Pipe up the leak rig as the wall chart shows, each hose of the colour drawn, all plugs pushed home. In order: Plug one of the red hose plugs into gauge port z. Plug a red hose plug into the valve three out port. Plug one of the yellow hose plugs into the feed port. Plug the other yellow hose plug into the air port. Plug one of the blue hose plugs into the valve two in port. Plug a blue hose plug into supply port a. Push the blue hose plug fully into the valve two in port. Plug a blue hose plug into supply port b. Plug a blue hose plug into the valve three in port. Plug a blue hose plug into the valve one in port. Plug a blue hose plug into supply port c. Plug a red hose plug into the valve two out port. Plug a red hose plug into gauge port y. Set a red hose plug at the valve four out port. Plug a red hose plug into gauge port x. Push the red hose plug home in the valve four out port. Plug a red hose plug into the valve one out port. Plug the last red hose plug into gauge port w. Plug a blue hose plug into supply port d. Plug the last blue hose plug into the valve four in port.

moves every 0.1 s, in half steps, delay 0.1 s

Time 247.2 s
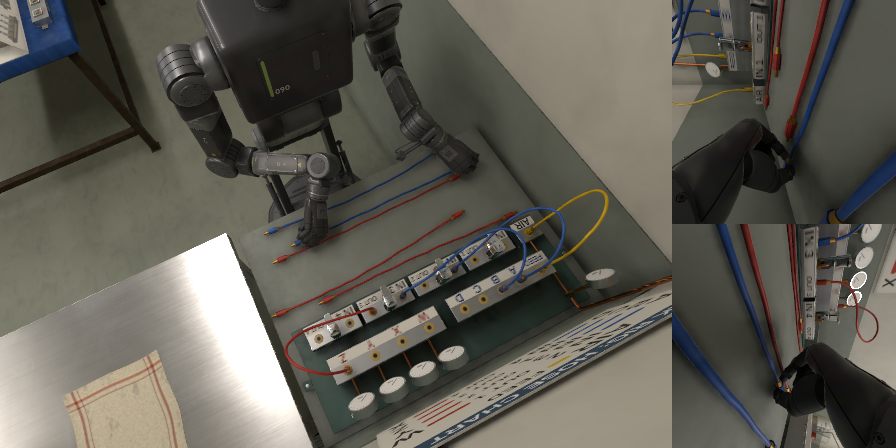C568 R461764340435569469543500410000t515536624i516559625m506544572r490540563l479540557e407743396 L581764397565569531456500590001t515465624i516441625m507457572r490460564l479461558e521734479

R501490498502500495500t501510497i501490497m500500497l500500498 L499490497498500505500t501490497m500500497r500500497l501500498
R501478498505500489500i502490496m500500497r500500497l500500498 L499478497495500511500t502487496i502513496m500500497r500500497l500500498
R501464498508500482500m500500497l500500498 L499462497493500516500t501490497i501510497m500500497l500500498
R503454499510500478500m500500497r500501497l500501498 L497452497490502522500m500500497r500499497l500500498
R503448499511500476500e503500497 L497448497489500524500m500500497l500499498
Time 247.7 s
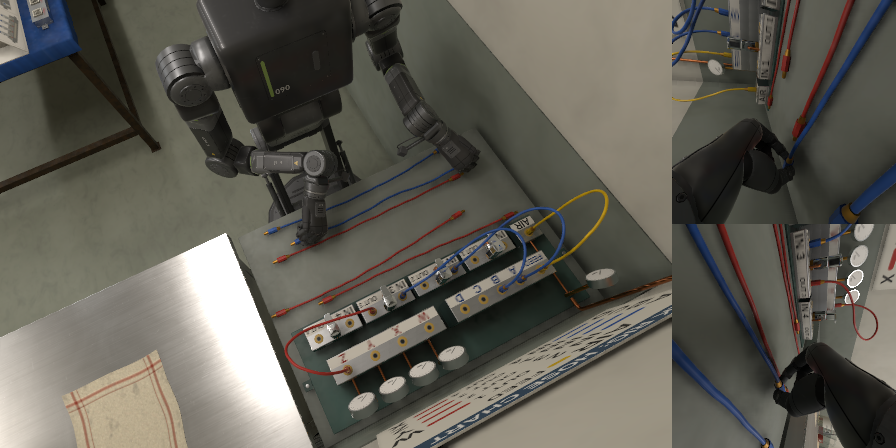C568 R461760340440575471543500410001t515536624i516560625m507544567r490540559l479539553e407743397 L581760397560575529456500590001t515465624i516441625m507456567r490460560l479460554e523734480

R500452500510500478500m500500497l500501499 L497452497492500523500i502511496m500500497l500499498
R499470497507500485500r499501498l500501499 L497468497495500515500t502490497m500499498r499499498
R499488497
L499498497m500499499r499499499l500499499
hold
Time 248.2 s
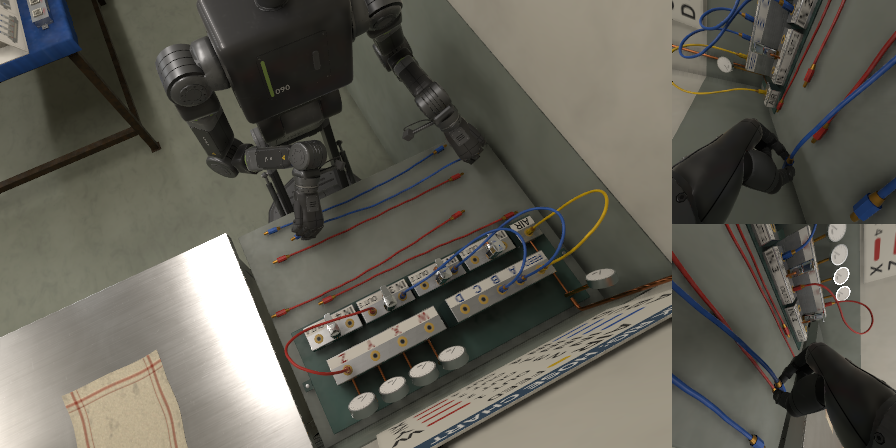C568 R462751341452585477543500410001t515536624i516560625m507544563r490542556l478541551e408743397 L580751397547585523457500590002t515465624i516441625m507455563r490458556l479459552e529734479

hold
hold
R500502496
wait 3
Rt502511496i501490497m500501499r500501499
hold
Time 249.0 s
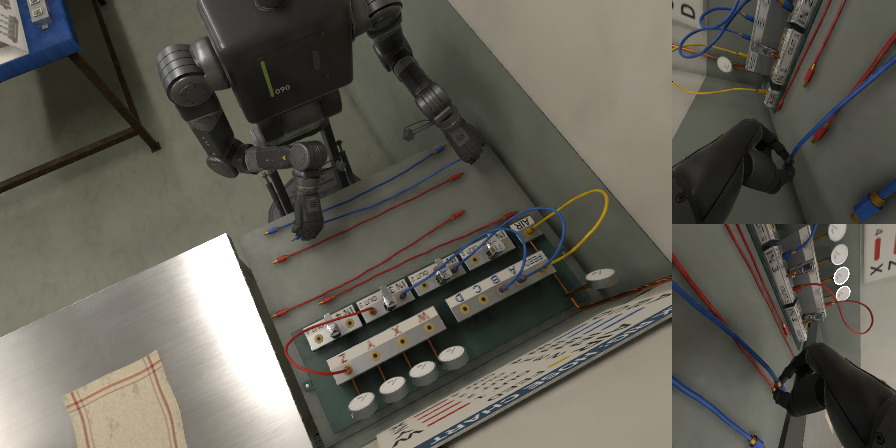C568 R462751341452585477543500410001t515536624i516560625m507544563r490542556l478541551e408743397 L580751397548585523457500590002t515465624i516441625m507455563r490458556l478458551e529734478

R500498496501500498500t503513496i502488496r500501500 L499498497497500501500t501487496i502512496r500499500
R507492490502500490500t503515495i503484495 L506492492489498504500t501484494i502515494
R516482485500502480500i503484494 L511486485480496511500t502484494
R524474482500502471500t502516494i502484494 L516482479473496516500t502483494i503516494
R526472481502502468500 L519482478469494519500
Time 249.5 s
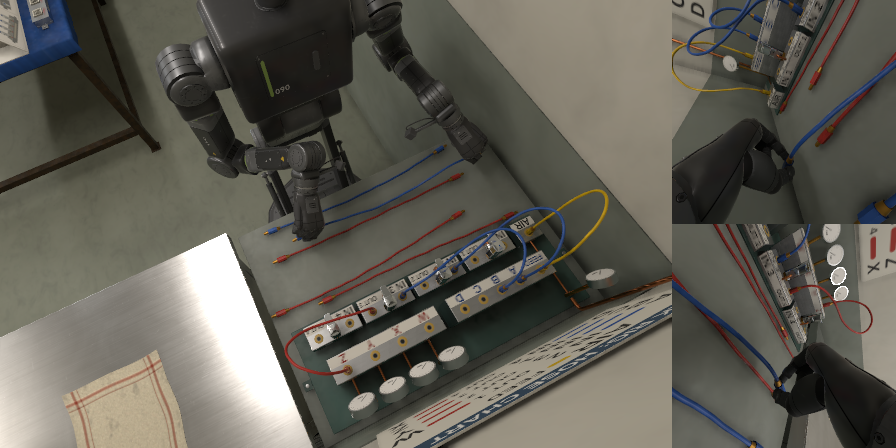C568 R464750339458588477543497410001t516536624i517560625m507545562r490543556l478541551e409743396 L581750395544588517455505589002t515465624i516441625m507455563r490457556l478458551e528734479

R527470479503502464500 L520480476468494518500
R528470478501502465500 L521480474466492517500
R531470475501504465500e515500491 L521480472467492520500
R534470474502504466500e512500473 L522480471468492521500
R540466470505504465500e509498451 L523478469468492521500
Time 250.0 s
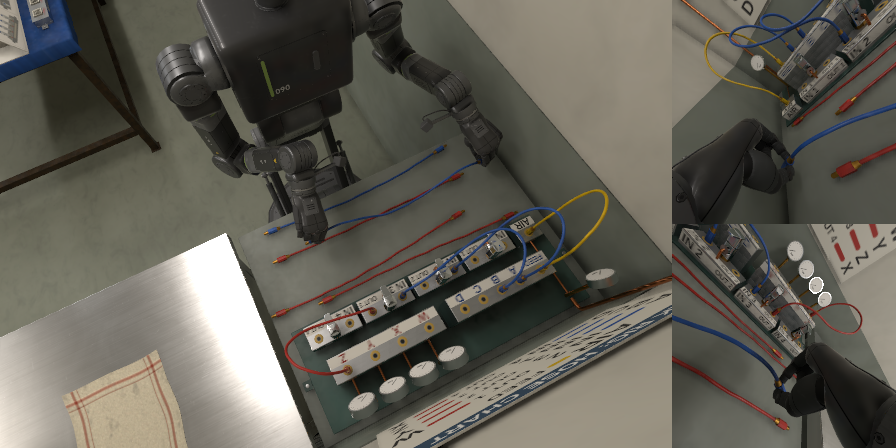C568 R474742334489597480537485408001t516536624i516559625m507545562r490543556l478541551e414743394 L587745388526596490447523581001t514464624i517441625m507455563r490457556l478458551e529735476

R546464466506504463500e507494437 L525476465468490523500
R552464462506504463500e511490432 L526476462471488524500
R560462461508504464500e514488425 L527476460471488524500
R563462458510504465500e515482419 L526478457473488525500
R566462457510504465500e512476415 L524476456475486526500t504484495
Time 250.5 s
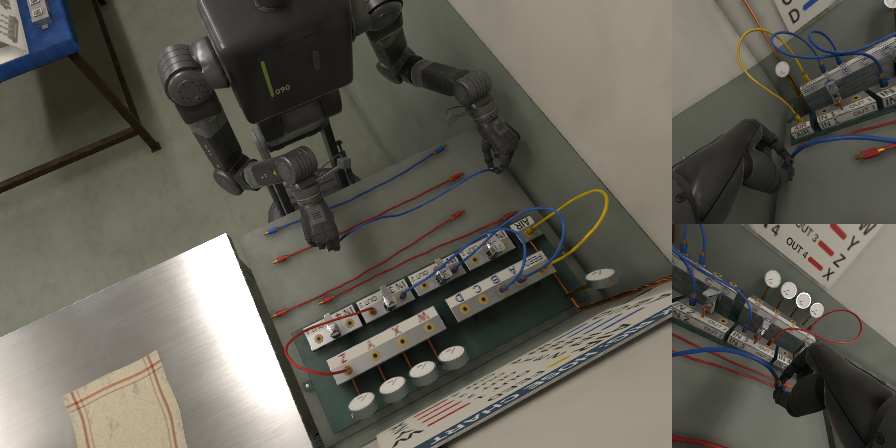C568 R487733327516597485529480406001t515536624i516559625m507545562r490543556l478541551e416742380 L592740379510594468435531569001t514464624i517441625m507455563r490457556l478458551e532737468

R567462456511504466500t502518493i503482493e511472417 L523476455477484527500
R571462456511506466500t502521491i504479491e513466418 L522478457477484527500
R573466456513508466500t503525489i505475489e515462423 L517480459479484528500
R577468456515508467500t503528487i505472486e519458425 L514480460480482528500
R578470454514508469500t504531485i505469484e523456431 L509480462482480529500
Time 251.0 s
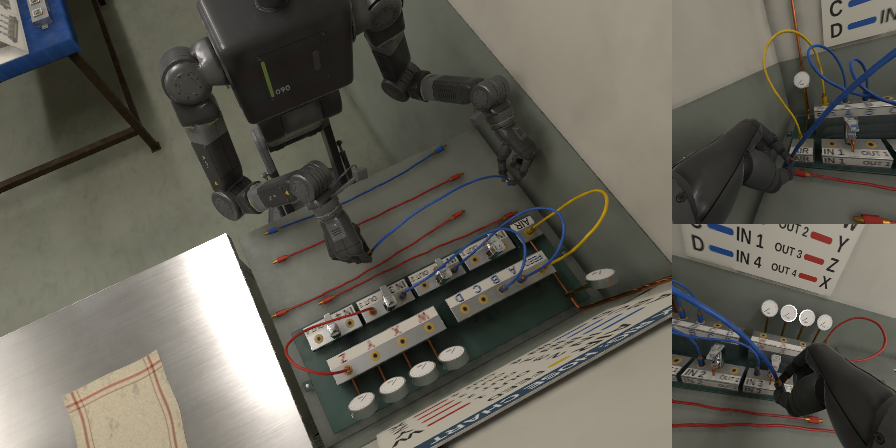C568 R507724316544589493518483403000t515537624i516559625m507545562r490543556l478541551e420734358 L598734367494585448419526553002t515464624i517441625m507455563r490457556l478458551e534740453

R583472452514508469500t505534482i507466481e527452436 L506482463484480530500
R588472452516508470500t505533483e533446438 L503482464486480526500e506500459
R591474449514508474500t506533483e539440439 L502484466487480523500e513496475
R590476447511508481500e555438452 L501484470492480518500e516494485
R593482446508508486500e573444474 L498486471495482515500e514494484
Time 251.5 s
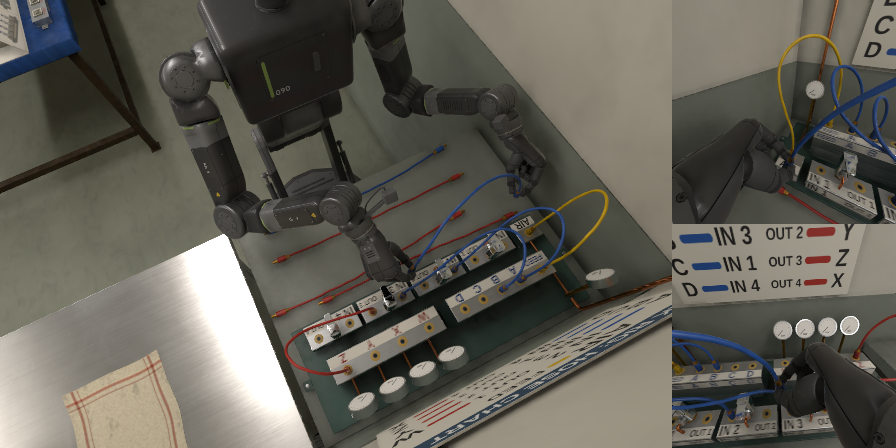C568 R534716303567574501507495400000t514537623i516559625m507545562r490543556l478541551e432717339 L600730356484573433406509532002t515465624i517441625m507455563r490457556l478458551e536740440

R597492452507508494500e587448492 L492500465498486508500e505498480
R601506463e586436489 L485516456503490503500e501500483
R600520478500502500500e578426487 L480536438502494501500e500498485
R593532490500502500500e572426496 L478550428e507496490
R572540498e561446506 L479552435t503482493i503518493e501498487
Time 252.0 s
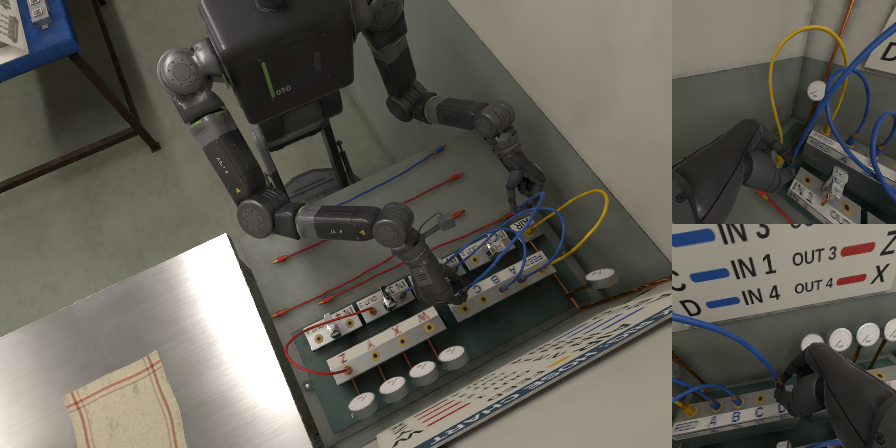C568 R558716293569572502503500400000t514537623i516559625m507545562r490543556l478541551e449703336 L599733346487572432403504523002t516464624i517441625m507455563r490457556l478458551e537739437

R550538501e549464514 L485544451t503478492i503522491e497500483
R530536503e534478513 L487534466t503475489i503525488e502498490
R515532505e523484508 L491526476t502482493i499519492r500499499e513496501
R507522503498500499500e512488503 L494514489t504485495i498517493e514496504
R503510503t506527488i505472487r500501499l500501499e508490502 L495504496i501516494e506498501
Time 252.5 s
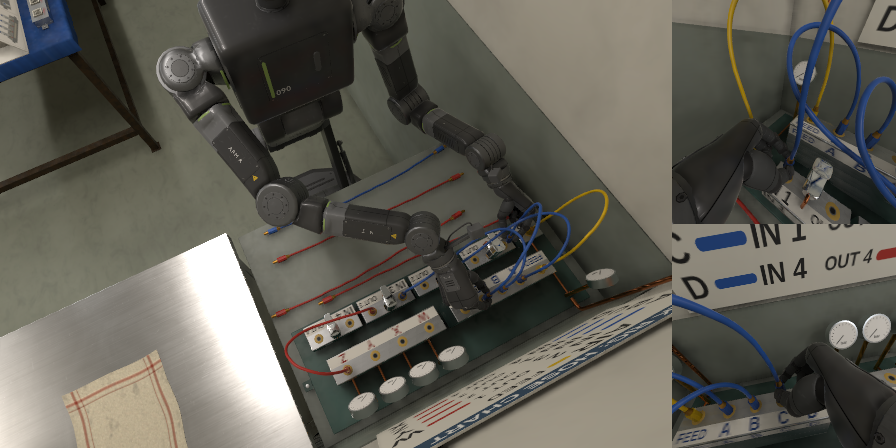C568 R571727292569572501502500400000t514537623i516559625m507545562r490543556l478541551e460693338 L595745333487572432403504523001t514465624i516442625m507455563r490457556l478458551e539739435

Rt505519493i503480492m500501499
Rt504514495i502484494
hold
Rm500499501
hold
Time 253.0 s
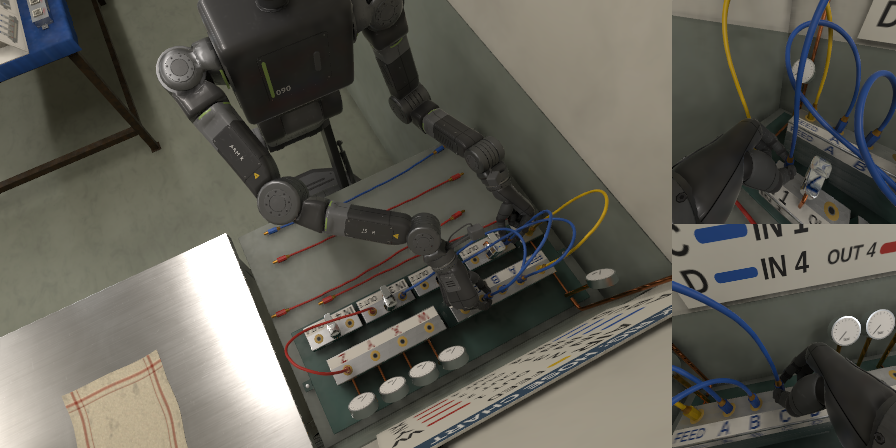C568 R571728292570572501502500400002t516536624i516560625m507546561r490544555l478542550e461693338 L595745332487572432403504523002t517465624i516442625m507455563r490457556l478458551e539739435

hold
R497496503 Lt501483494
R494494504 L496496505
R494494504
L497496503
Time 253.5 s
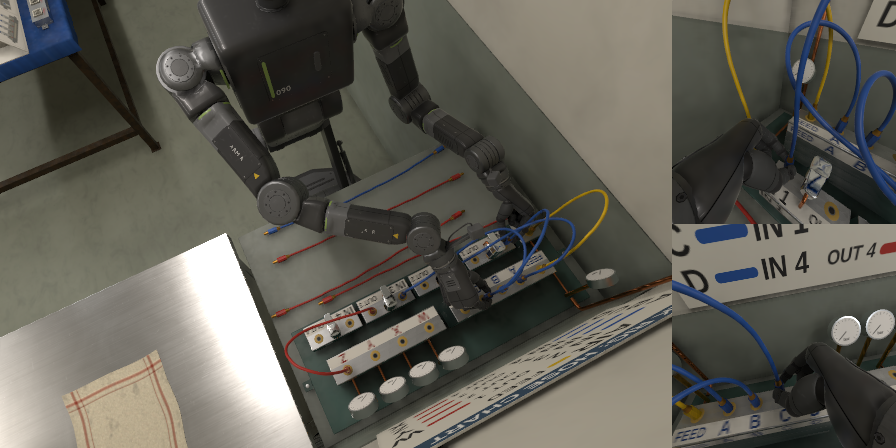C568 R571728293570572501502500400001t516536624i516560625m507545562r490544555l478542550e460693338 L595745332487572432403504523002t517465624i516441625m507455563r490457556l478458551e539739435

hold
hold
hold
Lt500484494
Rt501515495
hold
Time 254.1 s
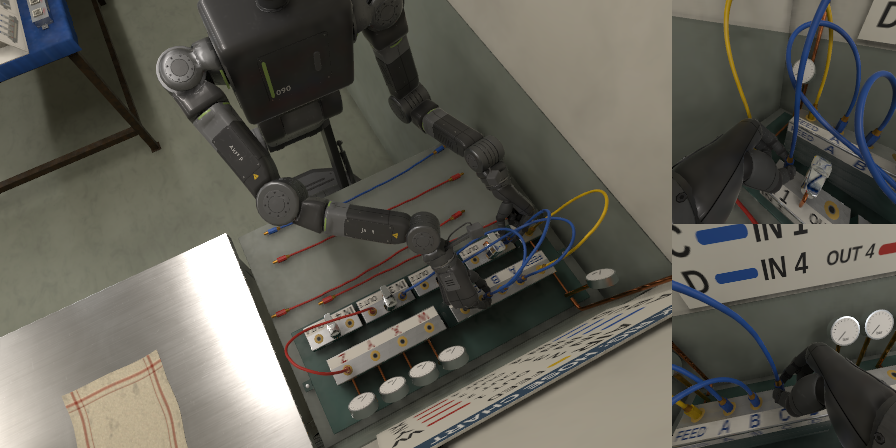C568 R571728293570572501502500400001t516536624i516560625m507545562r490544555l478542550e460693338 L595745333487572432403504523002t516465624i516441625m507455563r490457556l478458551e538739435

hold
hold
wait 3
R497500501496500500500 L496504500500498496500
R498504504493500501500e503496499 L496510500497500492500
R498506504491500500500e503494499 L496508500499500493500
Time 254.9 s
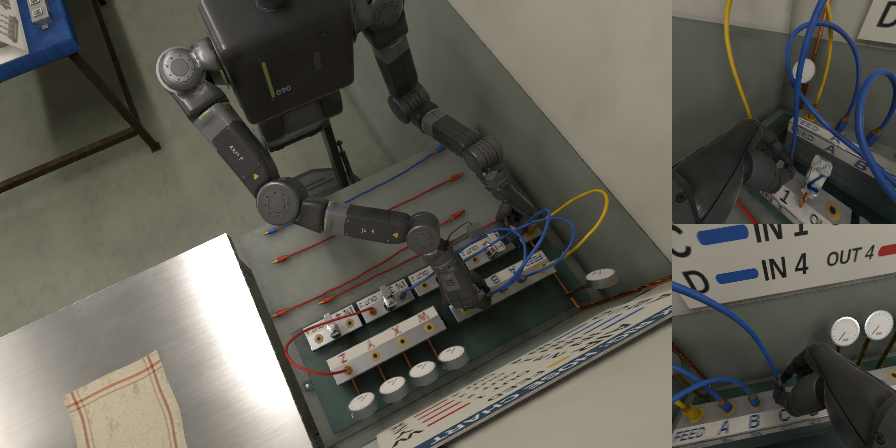C568 R571728293569572500502498400001t516536624i516559625m507545562r490544555l478542550e460693338 L595746333489572431403506522002t516465624i516441625m507455563r490457556l478458551e538739435

R499504502492500498500 L497502501
R499502502494500499500e503494499
R497502501e502490496 L497502501
R496498500e502490495 L497502501
R496500500e502492496 L497504501
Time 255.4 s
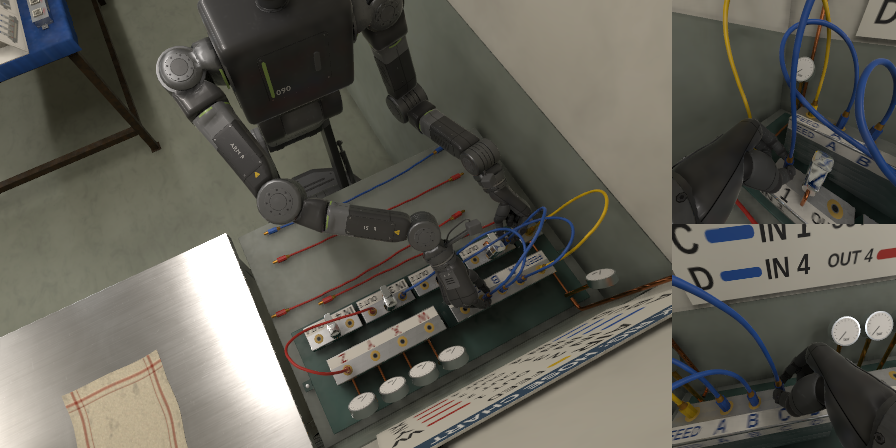C568 R571730293569572496502493400001t516536624i516559625m507545562r490544555l478542550e460691337 L595748333490572431403508522002t516465624i516441625m507455563r490457556l478458551e537739436

R497504501e503492499 L497508501
R497504501e504492500 L497508501t499484494
R497506503t500515495e504494500 L497510501
R497508501e502496501 L497512501t500480492i504520491
R496510500e502500501 Lt500477490i504524489
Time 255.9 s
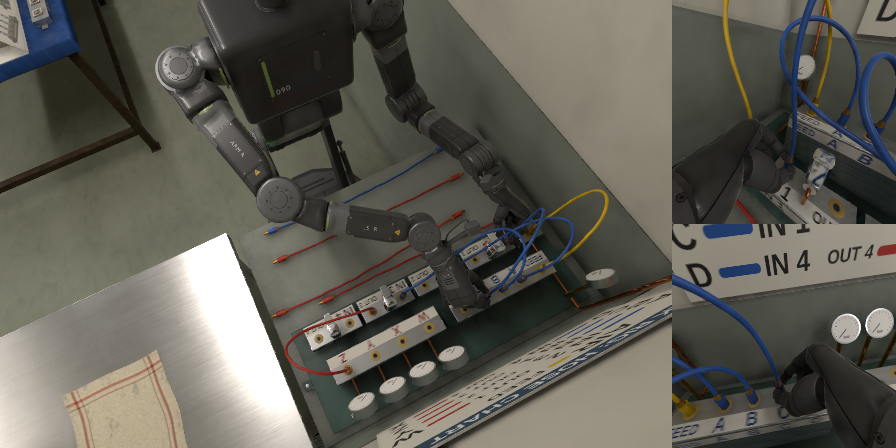C568 R571731293570572496502493400001t515536624i516559625m507545562r490544555l478542550e460690336 L595749332490571431403508522001t516464624i516441625m507455563r490457556l478458551e536739436

R497512501t501519493i504480492 Lt501474488i505527487
R498512499t501523491i504477490 Lt501470486i503530484
R498510499t502526488i505473487 Lt502467484i504533482
Rt502529486i503470484 Lt503466483i506534481
Rt503532484i503467482
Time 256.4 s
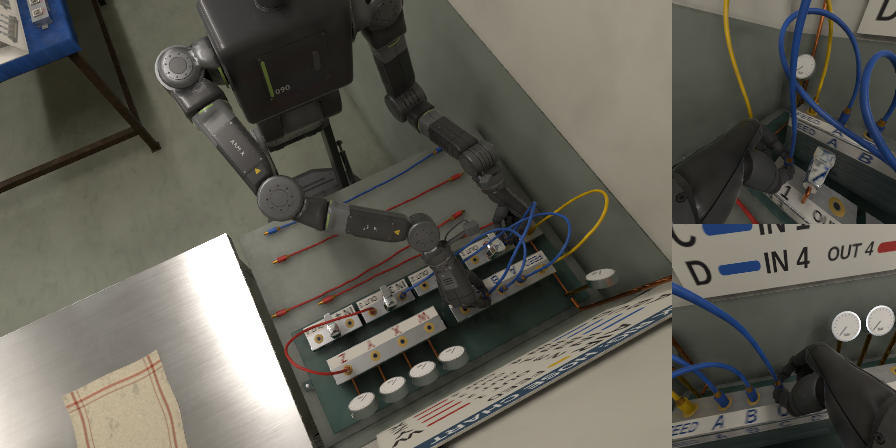C568 R571732293570572496502492400000t516537624i518559625m507545562r490544555l478542550e461690337 L595749333490571431403508522000t515464624i516442625m507455563r490457556l478458551e536740437

Rt504533483i506466481 L498508499
hold
hold
hold
R496504498502500501500
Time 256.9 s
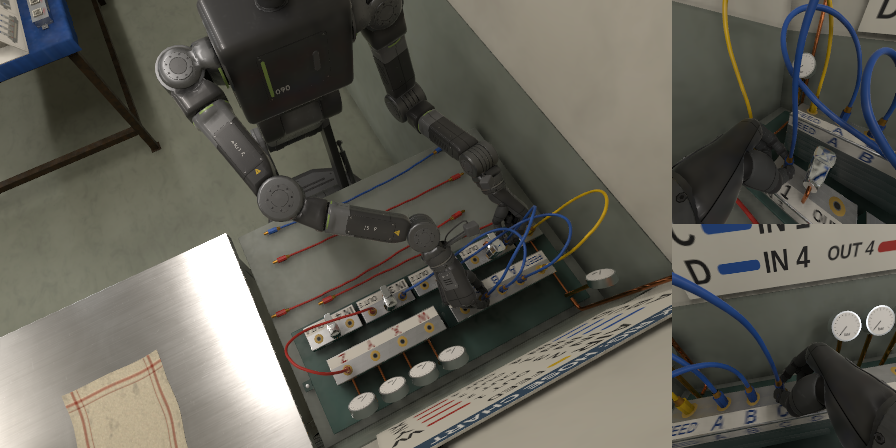C568 R571732293570572496502493400000t515537624i516559625m507545562r490544555l478542550e461690337 L595750333490572431403508522000t515464624i517442625m507455563r490457556l478458551e536740437

R497504497506500501500t505536481i507464479 L497512501t505464480i507536478
R496502494511500501500t505536480i507463478 L497518501501500503500t505463480i507537478
R497510497509500500500 L497526503
R496518498 L497532503
R495526502 L494536504
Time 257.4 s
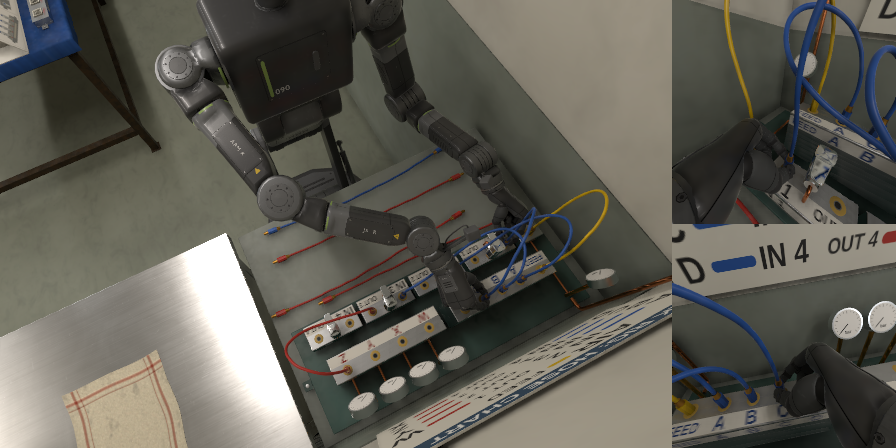C568 R571733293570571500502498400000t515538623i517559625m507545562r490544555l478542550e461689337 L595751333490570430403508522000t517463623i517442625m507455563r490457556l478458551e536740437

R495532502 L492538503
R497536503503502503500 L492538503
R497540503
L496518498
R499532502503500503500 L500508496
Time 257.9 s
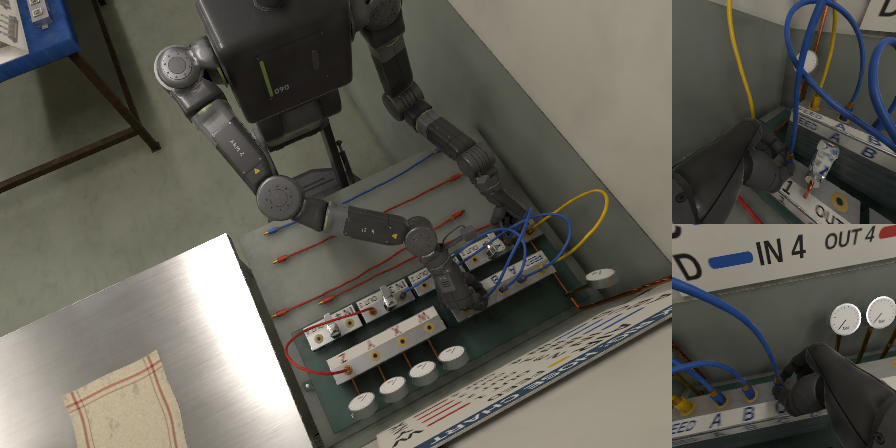C568 R570735293571571499502497400000t520540623i517561626m507545562r490544555l478542550e461691337 L594752333490570429403509522000t518461623i516439626m507455563r490457556l478458551e535740438

R500514500 L500506496
R500504496
R502504496
R499504497
hold
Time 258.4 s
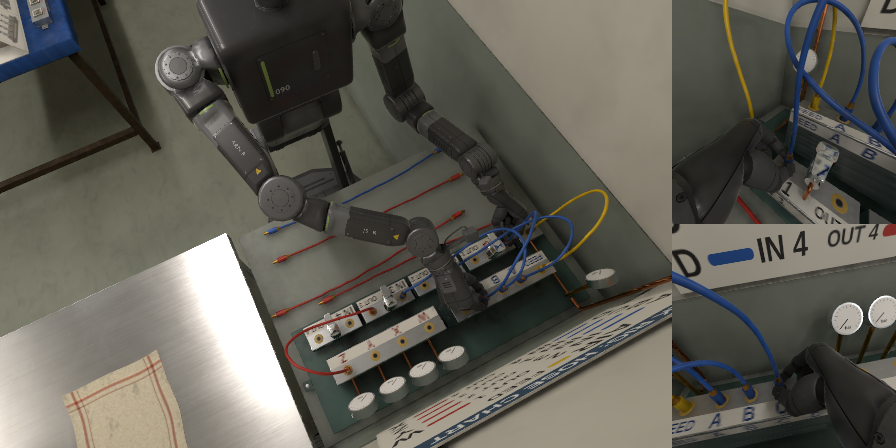C568 R571735293570572500502498400000t519539623i516561625m507545562r490544555l478542550e461691338 L595752333490571430403508522000t518461623i516440625m507455563r490457556l478458551e535740437

Rt502534481
Rt501527486i505469485 L498506499t502473487i505531485
R498502499t500510497i501489497 L498502499t501490497i502511497
R498498499t500499500i500501500 L498498499t500501500i500499500
R498496499t500499500i500501500 L498496499i499499500
R496496500t500499500i500502500 L499494502t500501499i499498499
R489488499t500499500i500502500 L499488511t500501500i500498500
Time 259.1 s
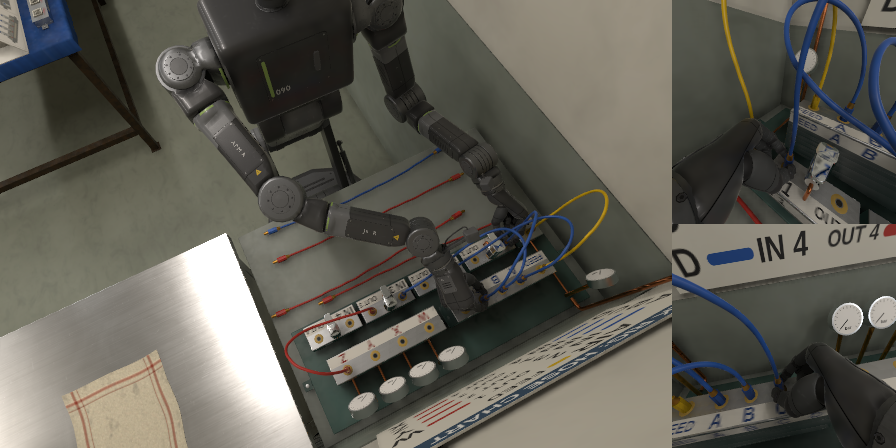C568 R571735293569572500502498400003t519536623i516563626m507545562r490544555l478542550e461691337 L595752333489572431403507522003t517464623i516437626m507455563r490457556l478458551e536740437

R478476501t500494500i500505500m500500502r500499501l500499501e474490475 L501476522t500506500i500495500m500500502r500501501l500501501
R460456501t498492500m500499506r500497503l501497503e452478456 L502458538t498508501r500501502
R442448502t497492501i499501500m500498507r500499505l500498504e436478449 L504444550i499498500m499500506r500502506l501502505
R429458501t497496501m500499507r500497505l501498506e427488453 L507438556m499500506r500501504l501501504
R420478503m499500506r500499507e419500461 L505442557m500501505r500501506l501502504
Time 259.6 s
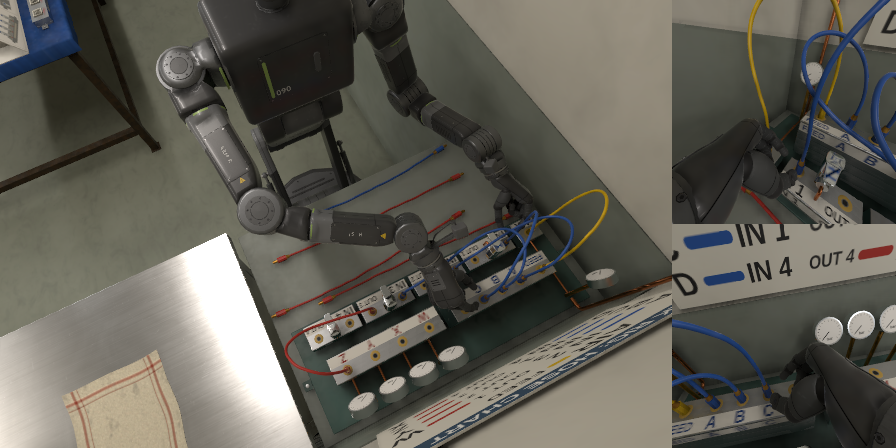C568 R562727293569572500501498400013t517528624i515567626m507543569r490541559l478540554e451688329 L596743341489572431403507522013t516472624i515433626m506455567r490459560l478460554e538740442

R407486501t499500500m499501503l500500503e407504464 L498446567507504494500m500500503r500501505l501501503
R394488502m500500502l500500502e394504467 L485456577516508490500m500500502
R385488502r500500502e387502473 L470478574523512484500m500500502l500500502
R384488504m500500501r500500501l501500502e390498480 L459502565526514481500m500500502r500500501
R384488504500498504500e389490487 L453520553527514479500m500500502l500500501
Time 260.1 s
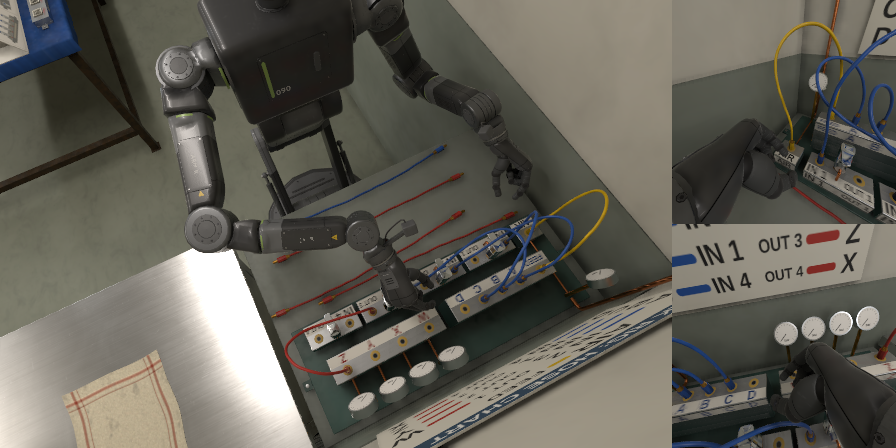C568 R533723293569572499501498400013t515527624i515566626m507543573r490540566l478539559e420688319 L592734361493582443406513531013t516473624i515433626m506456572r490460565l479461558e542736460

R392490505498496510500e402482493 L452526546527514479500
R404498509496494523500m500500501e424472494 L453528545530514478500m500500502
R422504513494492532500e452466494 L457528542530514478500l500499501
R440506516491492538500e477464492 L461526537530514478500
R456506515491492538500 L466522531527514479500
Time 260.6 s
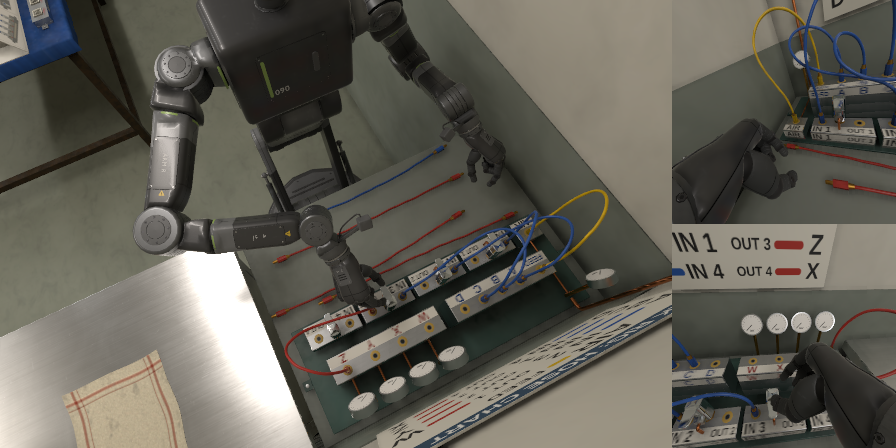C568 R511723295556583499506495400013t515527624i515566626m506543574r490540566l479539560e404683317 L582741372503593464413520545013t516473624i515433626m507456574r490460566l479461559e540734470

R465510515492492541500 L470522526529516480500
R471510515492490541500 L474520523529516480500
R475512517491490538500 L476516518530514478500
R475512515491492538500 L478514514528514478500e519488502
R477512516491492538500 L482514511527514479500
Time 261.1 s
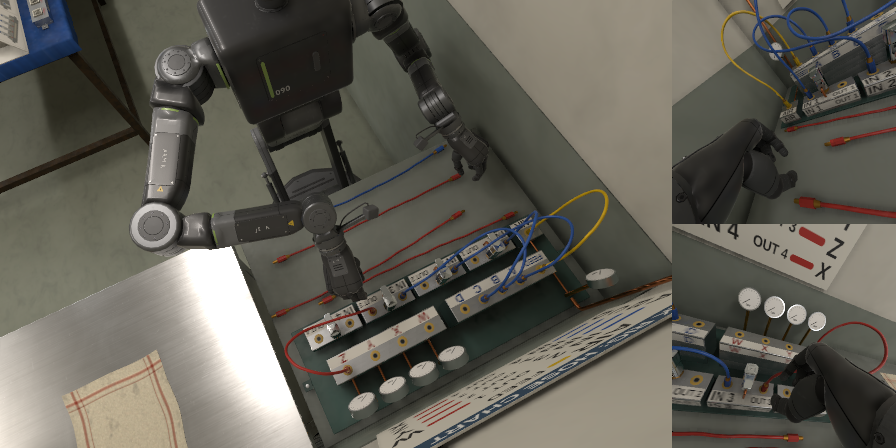C568 R501726298525597495516490402013t515527624i515566626m506543574r490540566l479539560e406676315 L575747379518598487424522561013t516473624i515433626m507456574r490460566l478461560e542731475

R475512517491492538500 L484514510529514480500
R474516519491492538500e530480496 L485514509529514480500
R472516518493492539500 L486512507530514478500
R468518521491492538500e534478498 L486512507530514478500
R463522523492492536500e533478500 L487512505527514479500
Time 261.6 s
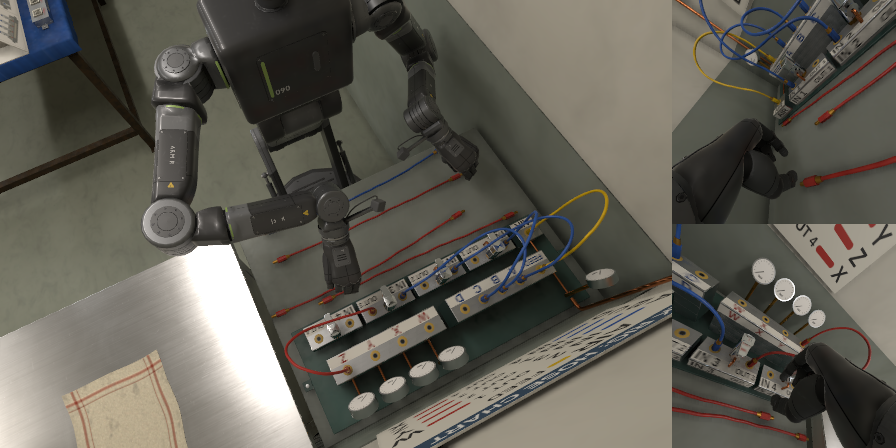C568 R492731303489598487528490404013t515527624i515566626m506543574r490540566l479539560e415670314 L572751383538592511438517577013t516473624i515433626m507456574r490460566l478461560e547730472

R457524527492492536500e526490501 L489512506527514479500
R448528531491492538500e523498502 L489512506530514478500
R436538539492494536500 L487512505530514478500
R425542543493494534500 L487510505527514479500
R415548547494494532500 L489512506524512480500
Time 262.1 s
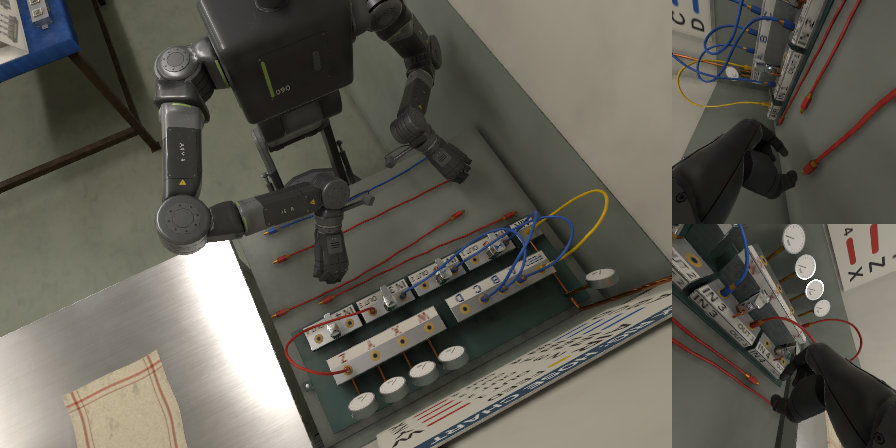C568 R479739311462590479536493407013t515527624i515566626m506543574r490540566l479539560e419669315 L570753384555579526449507586013t516473624i515433626m507456574r490460566l478461560e549730468

R412548548493494530500 L491510505521510483500
R412548548494494528500e496530505 L492506503515508491500
R414548549496494529500e499534506 L495502502506504496500
R423544544495494526500e504532506
R434538538496496523500e506530507 L500498500500500500500
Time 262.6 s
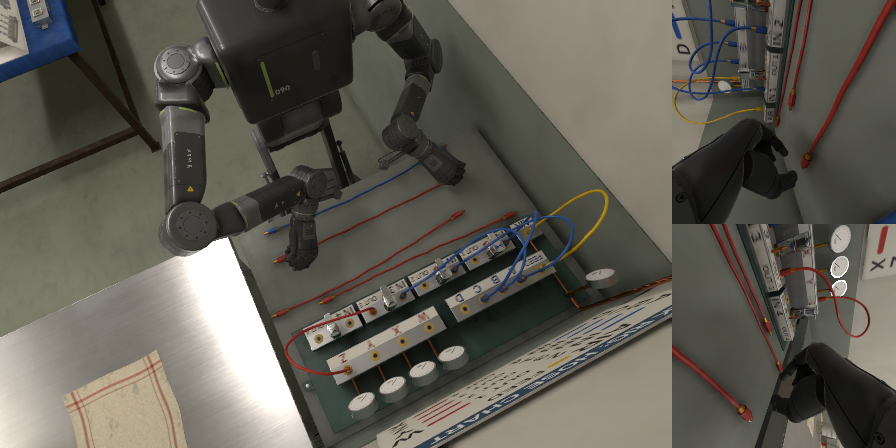C568 R455751322441576471543498410013t515527624i515566626m506543574r490540566l479539560e418677316 L569755386565569532456500590013t516473624i515433626m507456574r490460566l478461560e550730466

R456524524498498514500e506518505
R480510511498500508500e508506502
R492504503e506502501
R497500501500500500500
hold
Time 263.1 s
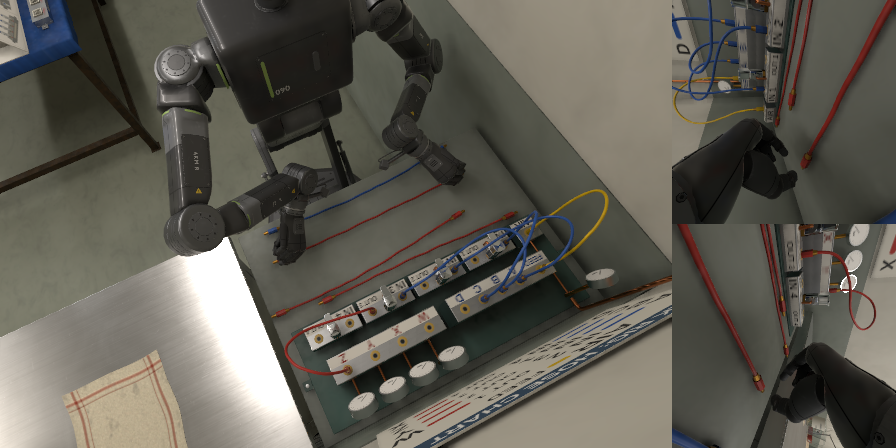C568 R447755326435569468544500410013t515527624i515566626m506543574r490540566l479539560e419681317 L569755386564570532456500590013t516473624i515433626m507456574r490460566l478461560e550730466

hold
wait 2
R501500498 L500500500
R503500497 L501502498
R503500499
R500500500
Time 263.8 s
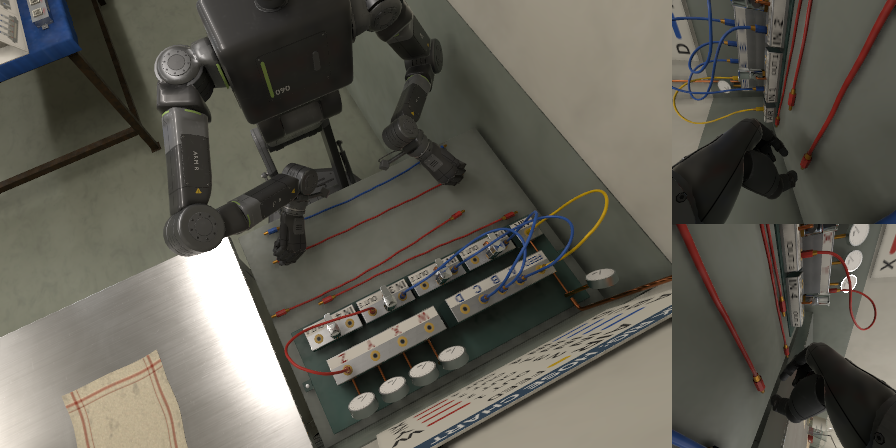C568 R447755326436569468544500410013t515527624i515566626m506543574r490540566l479539560e419681317 L569755386565570532456500590013t516473624i515433626m507456574r490460566l478461560e550730466

hold
hold
R504514506500504500500t500502500i500496499 L503514503t499499500i500503499
R507530510500508500500t500507499i501492498m500500498r500500498l500500498e520524509 L506528505t500493499i501509498m500500498r500500499l500500499
R507534510500508500500t500502500i500497500m500501500r500501500l500500499e520524509 L505534504t500498499i500503499m500501500r500501500
R503530503t500499500i500502500r500500501l500500501 L501530503t501492498i501508498m500500498r500500498l501500498
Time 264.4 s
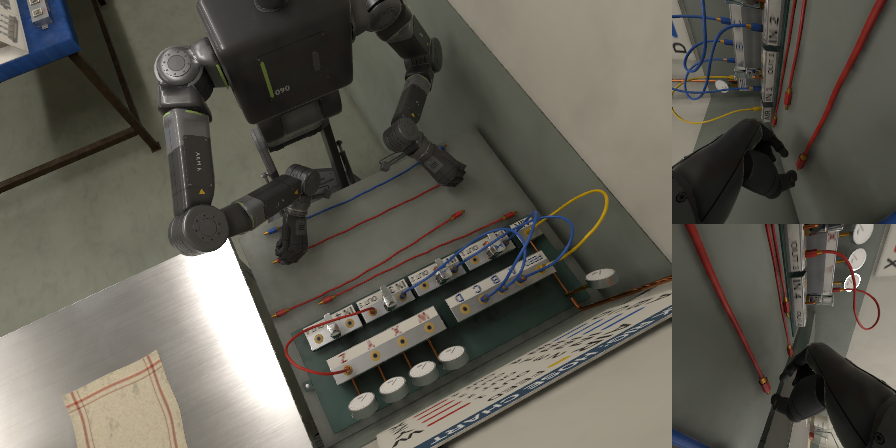C568 R448758327435569470542500409009t516530624i515563625m506543574r490540566l479539559e421684318 L570758386565570532456500590010t515471624i515436625m507456574r490460566l478461560e550730467

R500522500i499504501m500500501r500500501l500500501 L497522501t499503501i499496501m500500501r500500501l501500501
R496516498 L498514499
Li499494502
Li500498500
L498500499t501501500
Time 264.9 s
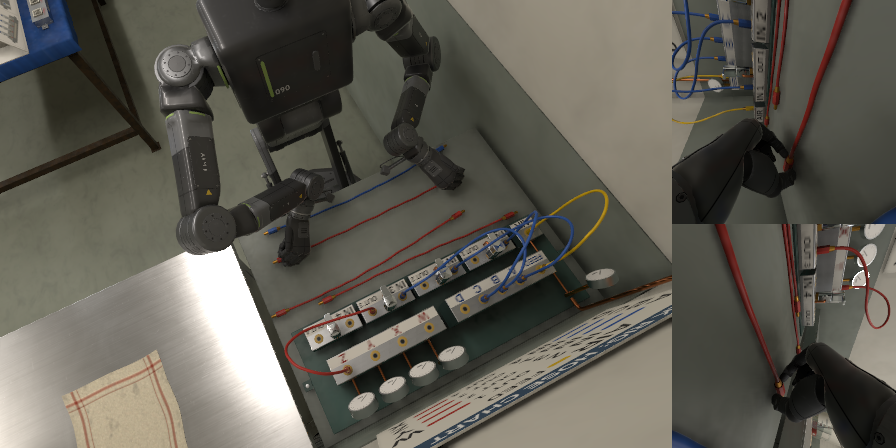C568 R449764328434569471540500408010t515529624i515565626m506543574r490540566l478539560e423687319 L570764386565570531456500590011t514471624i515435625m507456574r490460566l479461560e549730468

hold
Lt501500500
hold
Rt501505500i501494500 Lt501495500i500503500
R500500500
Rt500505500i501494500 Lt501495500i500504500
Rt500504500i501493499 Lt501495500i501504500
Rt500504500i501493499 Lt501495500i501504500
